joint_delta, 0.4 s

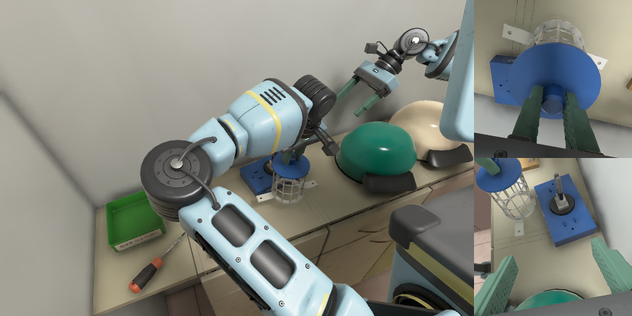R joints 114 39 -84 81 -53 69 -51, 561 -106 253, 0 72 -70, 100 0 0, 80. L joints 129 34 -97 110 97 -86 -103, 467 128 207, 20 0 -98, -4 100 0, 22. Torso joints 468. Base. Camera 56 400 690, 68 -20 -71, -34 -94 -6

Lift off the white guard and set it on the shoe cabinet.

L463510473543449536524478
